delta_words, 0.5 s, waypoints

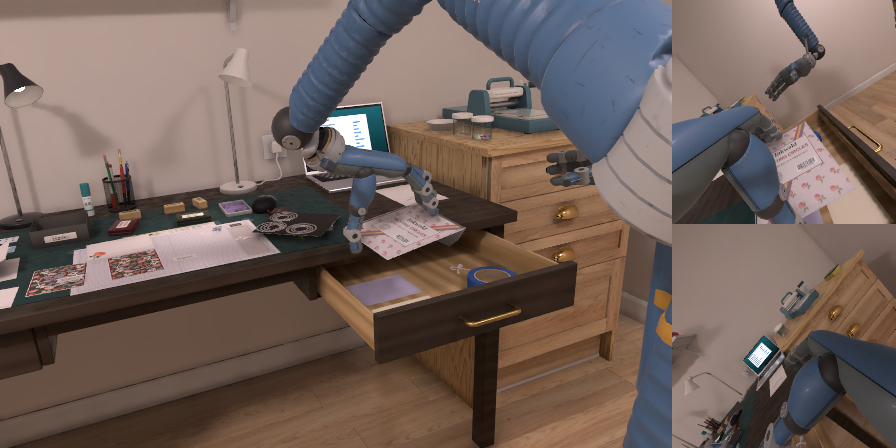R 496 303 1194, -97 15 21, 22 1 98, 154, tips 26 -17 196, 37 167 199, 7 168 200, -22 168 194. L 105 382 1099, 21 97 14, -86 25 -44, 154, tips 27 24 191, 37 -171 195, 7 -180 194, -22 -181 185. Camera 1201, -2 32 95, 100 6 0

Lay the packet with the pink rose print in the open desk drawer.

R right 0 tipaway 0 L right 15 down 120 near 15 tipnear 6 cw 3 tipleft 10t499497501i500501501m501508502r500499500
